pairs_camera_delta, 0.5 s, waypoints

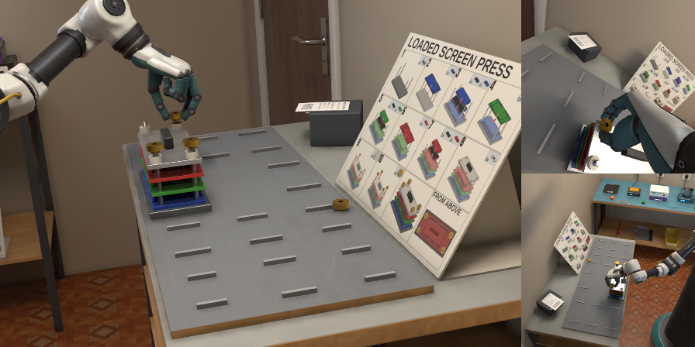R -161 -115 1416, 7 94 32, 100 -8 4, 19, tips 15 29 124, 24 62 126, 7 64 125, -10 42 56, -22 42 51. Base. Camera 1327, -7 -95 -32

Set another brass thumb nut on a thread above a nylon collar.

position x=+0 y=+1 z=+0 rotation rx=+0.3 ry=+9.6 rz=+3.2 grip=-15 thumb thumb_x=+2 thumb_y=+16 thumb_z=-4 index index_x=-2 index_y=-9 index_z=-3 middle middle_x=+0 middle_y=-8 middle_z=-3 ring ring_x=+0 ring_y=-1 ring_z=+1 little little_x=+0 little_y=+0 little_z=+0 | base forward=+0 left=+0 turn_left=+0.0
